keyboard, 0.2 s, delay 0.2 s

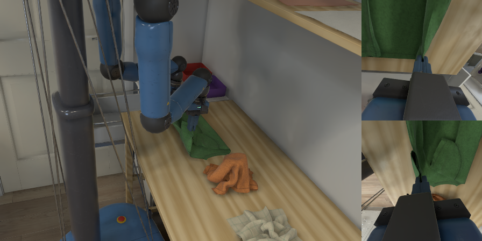R 101 780 1220, -9 99 -5, 90 10 42, 4. L -5 835 1469, -18 98 -9, -89 -20 -41, 4. Base. Camera 1665, 4 52 85, 100 -7 0

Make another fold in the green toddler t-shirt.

R> d26 f7 w12 k2 j3 L> d8 w3 k2 j4
